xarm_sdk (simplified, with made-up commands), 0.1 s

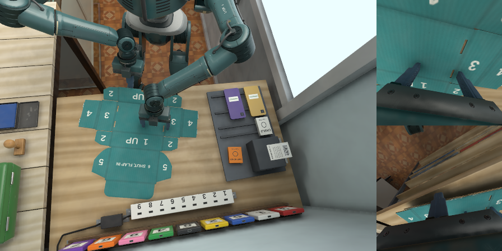R 341 -52 43, 30 -2 -95, 2 100 -1, 0. L 501 74 16, 18 0 -98, 0 100 0, 90. Base. Camera 761 161 836, -32 6 -95, -9 99 9
right.set_servo_cartesian([341.2, -52.0, 43.4, -179.3, 17.6, 178.9])
right.set_gripper_position(0)
left.set_servo_cartesian([500.5, 73.9, 16.2, -179.8, 10.5, 179.9])
left.set_gripper_position(695)
base.move(0.0, 0.0, 0.0)

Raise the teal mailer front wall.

right.set_servo_cartesian([367.8, -51.7, 54.8, -183.7, 18.0, 178.3])
left.set_servo_cartesian([498.9, 75.2, 0.2, -179.8, 9.9, 178.8])
base.move(-0.2, 0.1, 0.0)
